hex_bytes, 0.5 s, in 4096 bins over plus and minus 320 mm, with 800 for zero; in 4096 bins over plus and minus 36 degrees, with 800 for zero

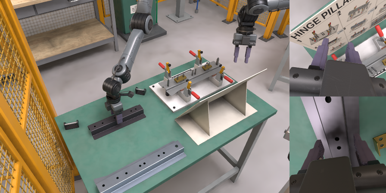R -169 945 840, 0 100 0, -49 0 87, 65. L 445 684 956, -5 92 -39, -98 4 21, 38. Base. Camera 986, -2 69 72, 100 2 0

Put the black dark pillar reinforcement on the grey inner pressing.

80280284D7FA7F97FFB0980080080080080080097C800800800
